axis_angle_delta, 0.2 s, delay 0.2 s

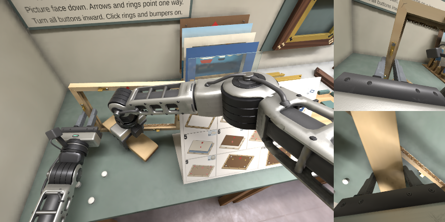R 391 157 36, 6 6 -100, 84 -54 2, 71. L 428 305 124, 99 11 1, 11 -99 0, 21. Base. Head 5 50. Camera 117 6 533, 64 6 -77, 9 -100 0

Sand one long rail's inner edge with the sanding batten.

right position: 0.8 1.3 -0.1; rotation: 0.54 -0.76 -0.36 0.1; gripper: 6.1
left position: 0.0 -0.1 -0.2; rotation: -0.61 0.49 -0.62 0.4; gripper: 0.0
